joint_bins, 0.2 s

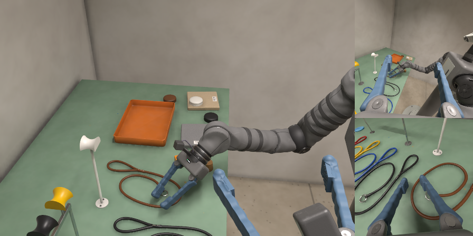R joints 20 15 -32 103 -164 69 -31, 585 11 836, 54 60 -59, 74 -67 0, 35. L joints 14 52 46 119 -75 106 -49, 323 336 1304, 28 -96 -7, -95 -29 12, 124. Camera 366 664 1609, 21 -80 -57, -97 -25 -1

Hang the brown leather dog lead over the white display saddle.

128 127 128 126 129 126 127 72 128 128 128 128 128 128 128 255
